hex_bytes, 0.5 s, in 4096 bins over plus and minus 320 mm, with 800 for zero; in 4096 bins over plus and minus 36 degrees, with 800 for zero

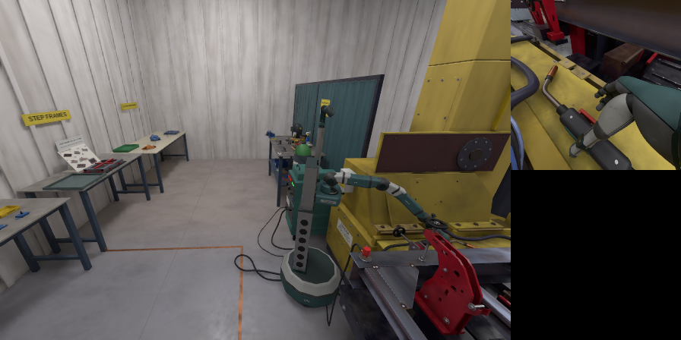R 1328 999 1131, 46 82 34, 41 14 -90, 86, tips 17 -16 122, 21 99 126, 4 72 125. Base. Camera 1804, 0 37 93, 100 0 0

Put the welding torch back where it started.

7EE6C76557688096D51A9800800800800800800800800800800800800
